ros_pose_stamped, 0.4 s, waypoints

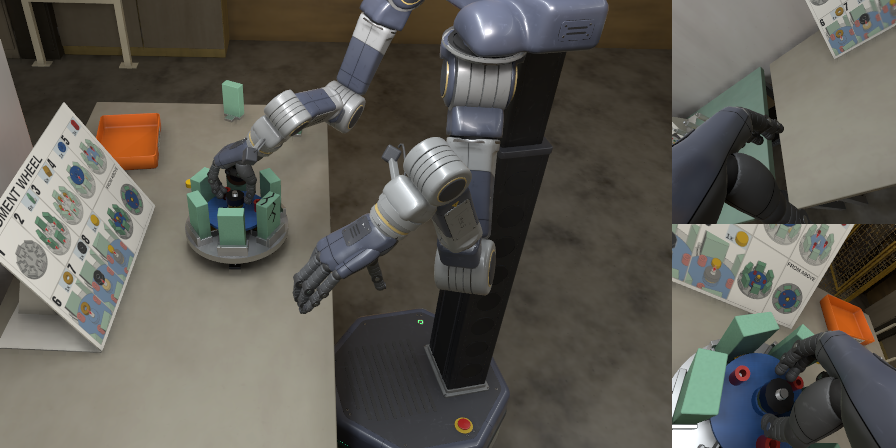R 457 -20 128, 1 1 -100, 83 -56 0, 44, tips 16 17 124, 24 76 125, 7 76 125, -10 40 66, -22 39 60. L 341 421 274, 0 0 -100, -100 0 0, 96, tips 15 12 123, 21 -106 124, 4 -106 125, -13 -107 122, -28 -104 102. Base. Camera 527 1099 987, -19 -74 -64, -98 22 4
right_pose: {position: {x: 0.4572, y: -0.0203, z: 0.1279}, orientation: {x: -0.882, y: -0.471, z: -0.005, w: 0.003}}
right_gripper: {position: 0.0443}
right_thumb: {thumb_x: 0.0156, thumb_y: 0.0169, thumb_z: 0.1244}
right_index: {index_x: 0.0238, index_y: 0.0758, index_z: 0.1255}
right_middle: {middle_x: 0.0067, middle_y: 0.0765, middle_z: 0.1250}
right_ring: {ring_x: -0.0099, ring_y: 0.0402, ring_z: 0.0658}
right_little: {little_x: -0.0216, little_y: 0.0393, little_z: 0.0596}
left_pose: {position: {x: 0.3412, y: 0.4205, z: 0.2738}, orientation: {x: 0.707, y: -0.707, z: 0.001, w: 0.000}}
left_gripper: {position: 0.0960}
left_thumb: {thumb_x: 0.0150, thumb_y: 0.0120, thumb_z: 0.1231}
left_index: {index_x: 0.0211, index_y: -0.1057, index_z: 0.1242}
left_middle: {middle_x: 0.0040, middle_y: -0.1062, middle_z: 0.1253}
left_ring: {ring_x: -0.0126, ring_y: -0.1069, ring_z: 0.1215}
left_little: {little_x: -0.0282, little_y: -0.1044, little_z: 0.1022}
base: {forward: 0.0000, left: 0.0000, turn_left: 0.000}

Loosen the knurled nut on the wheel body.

right_pose: {position: {x: 0.4562, y: -0.0191, z: 0.1282}, orientation: {x: -0.960, y: -0.280, z: 0.001, w: 0.000}}
right_gripper: {position: 0.0447}
right_thumb: {thumb_x: 0.0155, thumb_y: 0.0170, thumb_z: 0.1244}
right_index: {index_x: 0.0238, index_y: 0.0759, index_z: 0.1255}
right_middle: {middle_x: 0.0067, middle_y: 0.0769, middle_z: 0.1250}
right_ring: {ring_x: -0.0099, ring_y: 0.0403, ring_z: 0.0659}
right_little: {little_x: -0.0214, little_y: 0.0393, little_z: 0.0597}
left_pose: {position: {x: 0.3406, y: 0.4207, z: 0.2739}, orientation: {x: 0.707, y: -0.707, z: 0.001, w: 0.000}}
